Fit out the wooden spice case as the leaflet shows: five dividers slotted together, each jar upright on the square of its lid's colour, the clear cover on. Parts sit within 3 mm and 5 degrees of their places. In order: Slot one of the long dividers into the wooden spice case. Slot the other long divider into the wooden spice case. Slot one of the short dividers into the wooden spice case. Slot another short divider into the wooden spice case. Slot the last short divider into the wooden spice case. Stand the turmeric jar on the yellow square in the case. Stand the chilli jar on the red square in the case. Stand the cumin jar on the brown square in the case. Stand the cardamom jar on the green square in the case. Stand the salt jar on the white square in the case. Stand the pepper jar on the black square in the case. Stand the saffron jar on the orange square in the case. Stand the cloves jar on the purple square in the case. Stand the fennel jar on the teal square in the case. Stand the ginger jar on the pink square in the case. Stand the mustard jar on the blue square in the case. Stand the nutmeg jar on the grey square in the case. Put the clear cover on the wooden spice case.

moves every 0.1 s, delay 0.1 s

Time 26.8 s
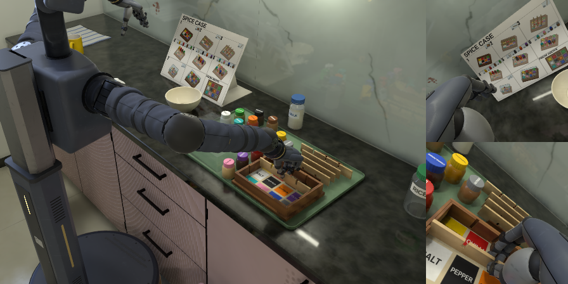C535 R559727530505600503577494564000t515539624i524554625m506554625r490543556l478542551e485645465 L426657666500600500437500422096t515512623i521394624m504394625r487393622l472396602e342640679

R500505500
R500505500
R500503500
R500501500
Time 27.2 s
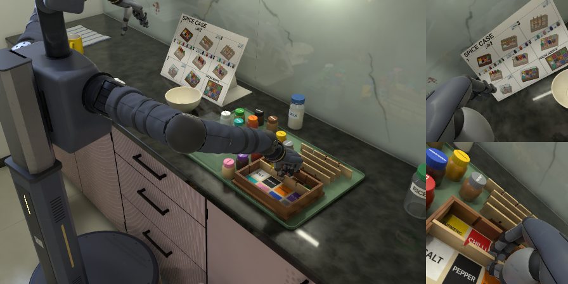C535 R559730530505600503577494564000t515539624i524554626m506554625r490543556l478542551e486646465 L426657666500600500437500422096t515512623i521394624m504394625r487393622l472396602e342640679

R499500500
hold
hold
Rt500506498i500497499m500496498
R500500500500499500500t499500500i500500501m500499500
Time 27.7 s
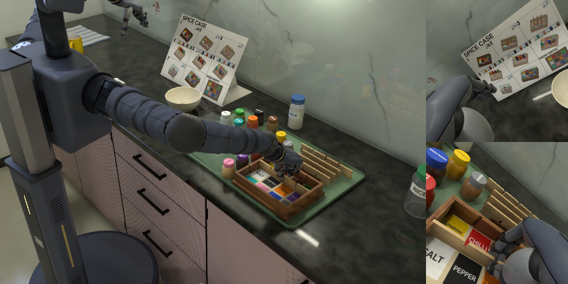C535 R559730530505600503577494564000t515539624i524554626m506554625r490543556l478542551e486645465 L426657666500600500437500422096t515512623i521394624m504394625r487393622l472396602e342640679

Rt500498500i500502500m500502500
R500500500500501500500t500497500i499503500m500503500
Rt500497499i500504499m500504499
R500498500t500497500i500504500m500504500
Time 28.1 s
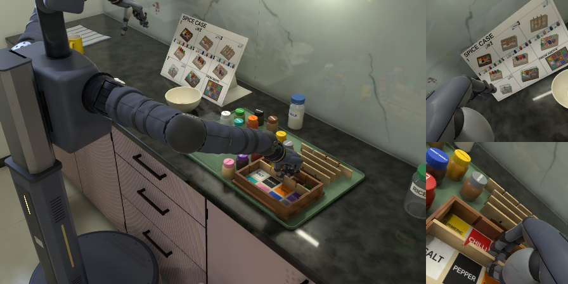C535 R559730530505600503577494564004t515537624i524556626m506556626r490543556l478542551e486646465 L426657666500600500437500422096t515512623i521394624m504394625r487393622l472396602e342640679

R500491500r500498504l501498502
R500484501r500499504l501498506
R503480502t500499500r500498507l500499504
R508480505l500499502
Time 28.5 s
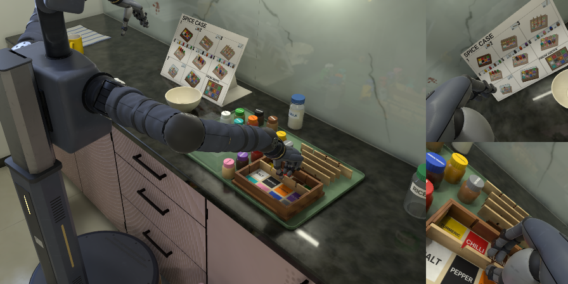C535 R559726530505600503577494564011t515534624i524560626m506560625r490541559l479540554e485645465 L426657666500600500437500422096t515512623i521394624m504394625r487393622l472396602e342640679

R519486513500500501500r500500503l500500502
R532493521r500500502
R541498527499499501500r500500502
R545500529498499501500r500500502l500500502
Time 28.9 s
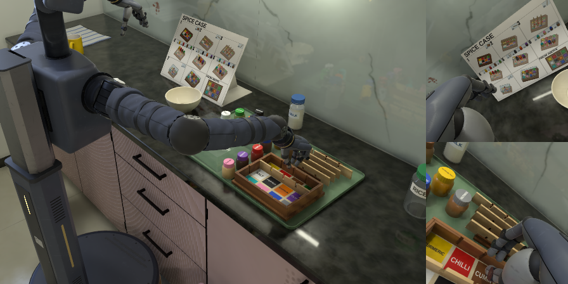C535 R567720536504600503577495564012t515534624i524560626m506560626r490541564l478539557e490649468 L425657666500600500437500422096t515512623i521394624m504394625r487393622l472396602e342640679

R546501530499500501500
R545502529499500501500r500500501
R541504527499500501500l501500501
R535507523499500501500
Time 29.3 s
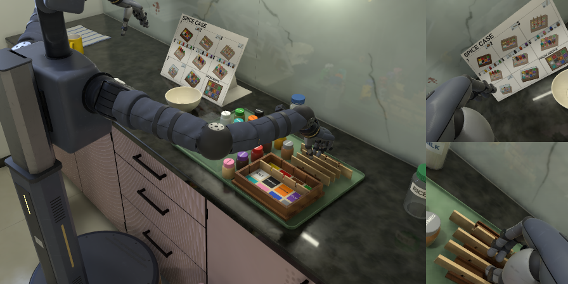C535 R587720548501600501576498565012t515534624i524560626m506560626r490541566l478539559e505665485 L426657666500600500437500422096t515512623i521394624m504394625r487393622l472396602e342640679

R524509516
R514508509499500499500
R506504503499500499500
hold
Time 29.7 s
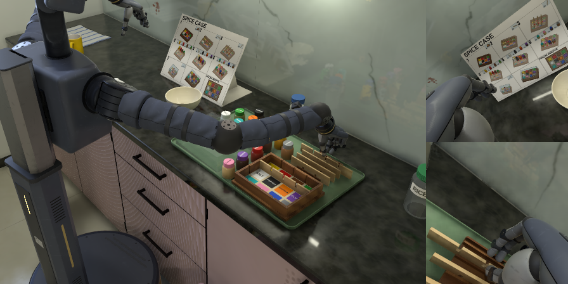C535 R598724556499600500576500565012t515534624i524560626m506560626r490540566l479539560e511672502 L426657666500600500437500422096t515512623i521394624m504394625r487393622l472396602e342640679

hold
hold
R499504500
R499508500
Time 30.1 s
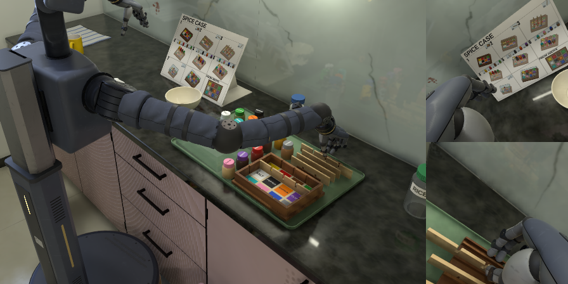C535 R599724556500600500576500565012t515534624i524560626m506560626r490540566l479539560e511673503 L426657666500600500437500422096t515512623i521394624m504394625r487393622l472396602e342640679

R499511499
R499512500
R500510500
R500506500
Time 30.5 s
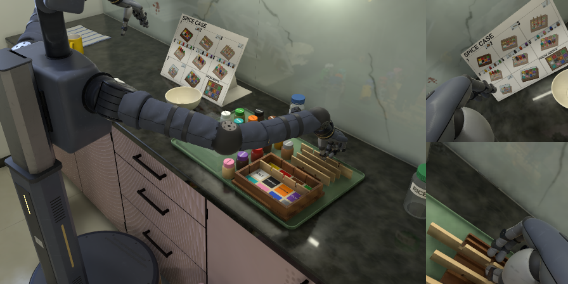C535 R598728556500600500576500565012t515534624i524560626m506560626r490540566l479539560e511674503 L426657666500600500437500422096t515512623i521394624m504394625r487393622l472396602e342640679

R500503500
hold
hold
hold
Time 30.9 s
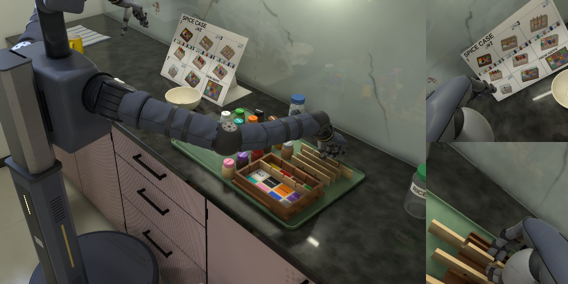C535 R598730556500600500576500565012t515534624i524560626m506560626r490540566l479539560e511675503 L426657666500600500437500422096t515512623i521394624m504394625r487393622l472396602e342640679

Rt500504501i500494500m500495500
hold
Rt500505500i500493499m500494499
Rt500507499i500495499m500494499
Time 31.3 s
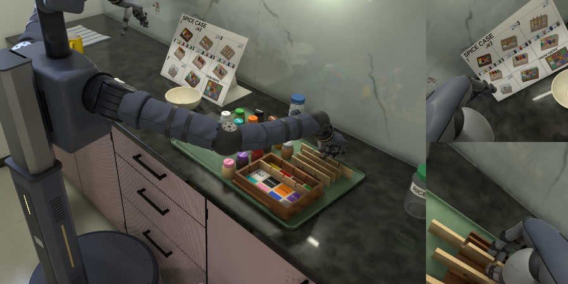C535 R598730556500600500576500565005t515536625i524556626m506557626r490540566l479539560e511675503 L426657666500600500437500422096t515512623i521394624m504394625r487393622l472396602e342640679

R499495500t500504498i500497499m500499499
R499487500t501510496i499496498m500498498r500500498l500500499
R500477500t502515495i498493497m500495497r500500497l500500497
R500468500t502515495i498492497r500500497
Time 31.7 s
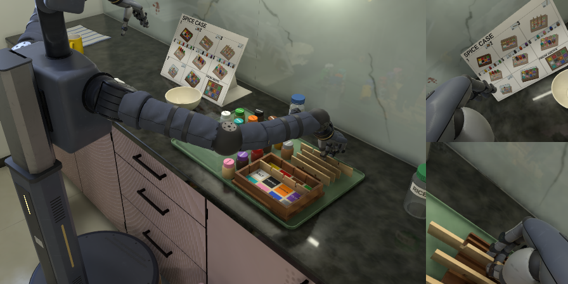C535 R598728556500600500576500565001t515538624i524554626m506555625r490540566l479539559e511674502 L426657666500600500437500422096t515512623i521394624m504394625r487393622l472396602e342640679

R496470497m499493497r500500497l501500497
R490479494r500500497
R481486486r500500497l501501498
R469491478499500501500r500500497l500500498
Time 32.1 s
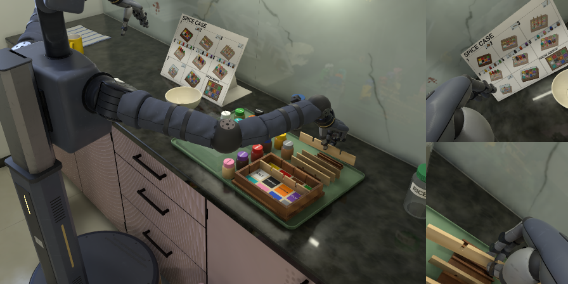C535 R596716555500600500576500565000t515539624i524553625m506555625r490540562l479540556e510670498 L426657666500600500437500422096t515512623i521394624m504394625r487393622l472396602e342640679

R461495472
R457497471499501502500r500501497l500500498
R456499471e472471459
R457501471499500502500
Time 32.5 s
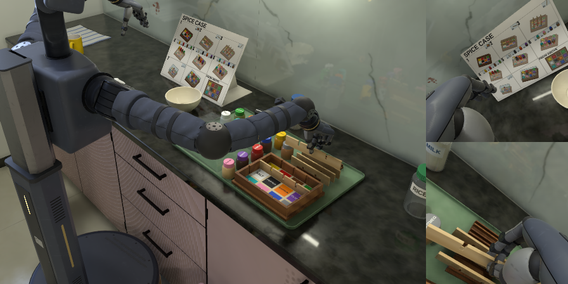C535 R581713543499600498577502564000t515539624i524553625m506555625r490540559l479540553e501660479 L426657665500600500437500422096t515512623i521394624m504394625r487393622l472396602e342640679

R457502470499500503500r500501499l500501499
R457504469499501503500
R459505471499501502500
R464506475r499501499l500501499
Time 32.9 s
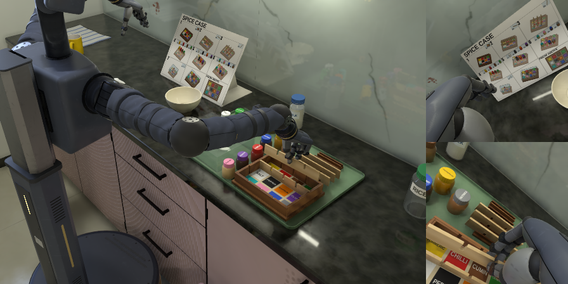C535 R562714530497600496577505564000t515539624i524553625m506555625r490542557l478541552e486647465 L426657666500600500437500422096t515512623i521394624m504394625r487393622l472396602e343641679

R474509482499500502500
R486510490
R494508496
R498504499
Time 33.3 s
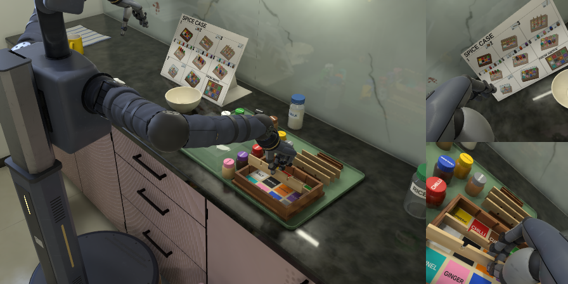C535 R550718522495600495577507563000t515539624i524553625m506555625r490542556l478542551e477640460 L425657666500600500437500422096t515512623i521394624m504394625r487393622l472396602e343641679

hold
hold
hold
R501503499501504500500
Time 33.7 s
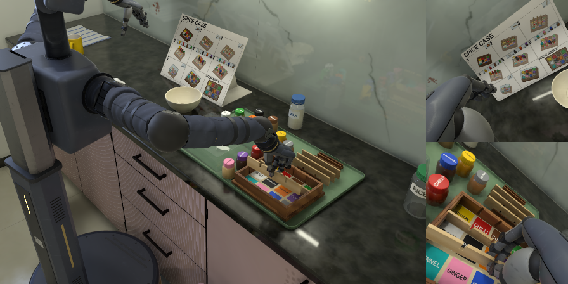C535 R549719522495600495577507563000t515539624i524553625m506555625r490542556l478542551e477640460 L426657666500600500437500422096t515512623i521394624m504394625r487393622l472396602e343641679

R501506499501506499500
R500505499501504499500
R500503500
R500502500
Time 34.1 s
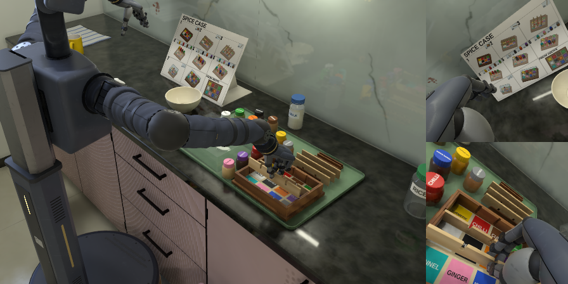C535 R549721521496600497581506559000t515539624i524553625m506555625r490542556l478542551e477640460 L426657666500600500437500422096t515512623i521394624m504394625r487393622l472396602e343641679

R500502501
hold
R501501501
R502501501
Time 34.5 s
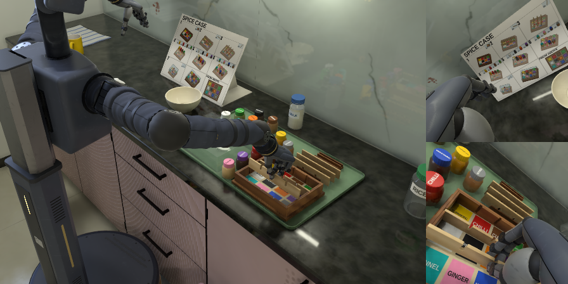C535 R549722522496600497581505559000t515539624i524553625m506555625r490542556l478542551e478640460 L426657666500600500437500422096t515512623i521394624m504394625r487393622l472396602e343641679

hold
R499500501501500498500
R498501501502500497500
R498501499503500497500
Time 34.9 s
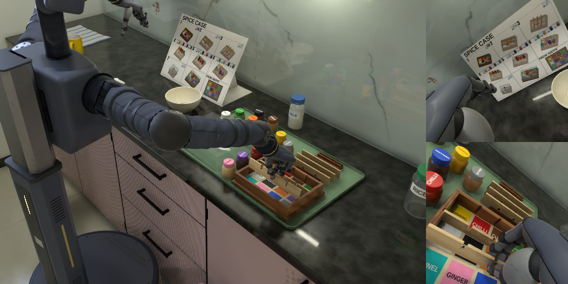C535 R550722522497600497581504558000t515539624i524553625m506555625r490542556l478542551e478640460 L426657666500600500437500422096t515512623i521394624m504394625r487393622l472396602e343641679

R499501496503500496500
R499502497503500496500
R498503499503500497500
hold
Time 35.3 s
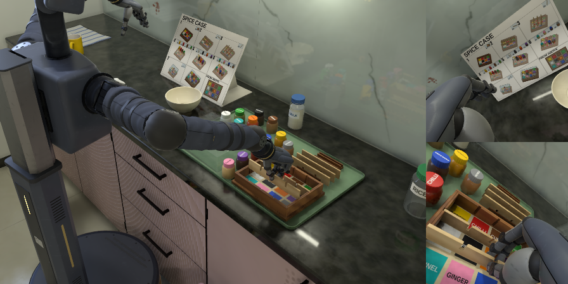C535 R549723521502600502581497559000t515539624i524553625m506555625r490542556l478542551e475639459 L426657666500600500437500422096t515512623i521394624m504394625r487393622l472396602e343641679

hold
hold
hold
R499501500
R499503500501500499500
